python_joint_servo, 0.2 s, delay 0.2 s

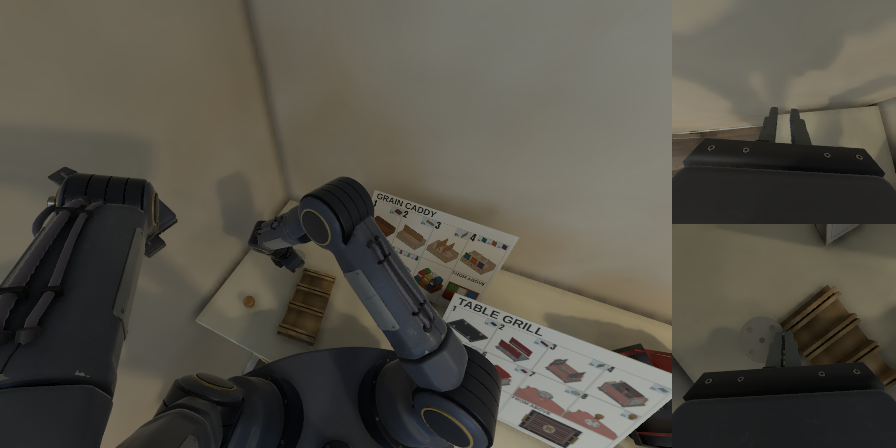R joints -44 70 -6 80 -37 54 -55, 468 71 83, 18 -29 -94, -85 -53 0, 2. L joints 63 -37 50 119 -16 49 -137, 348 329 417, 39 48 -79, 77 -64 0, 17. Torso joints 581. Base. Camera 48 -7 789, 63 -7 -77, -11 -99 0
right.servo_j([-0.762, 1.218, -0.112, 1.395, -0.639, 0.936, -0.962])
right.gripper.move(0.002)
left.servo_j([1.106, -0.648, 0.879, 2.081, -0.287, 0.858, -2.397])
left.gripper.move(0.017)
torso.move(0.581)
base.move(0.000, 0.000, 0.000)

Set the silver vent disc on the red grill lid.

right.servo_j([-0.744, 1.052, -0.190, 1.670, -0.614, 0.859, -0.786])
right.gripper.move(0.000)
